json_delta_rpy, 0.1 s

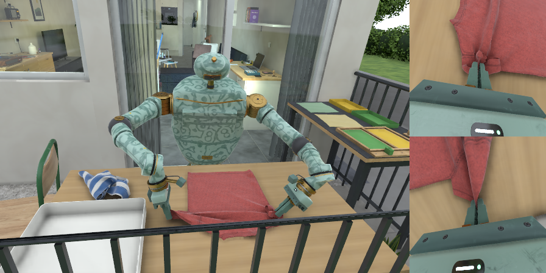R 658 -167 808, 8 25 -96, 100 -1 8, 3. L 649 239 811, 8 -64 -77, -100 -3 -8, 4. Base. Camera 1360 -95 1461, -90 6 -43, 4 100 4

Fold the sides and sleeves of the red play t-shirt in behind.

{"right": {"position": {"x": 2.7, "y": 0.3, "z": 0.5}, "grip": 0.05}, "left": {"position": {"x": 2.7, "y": 0.3, "z": -0.2}, "grip": 0.00}}
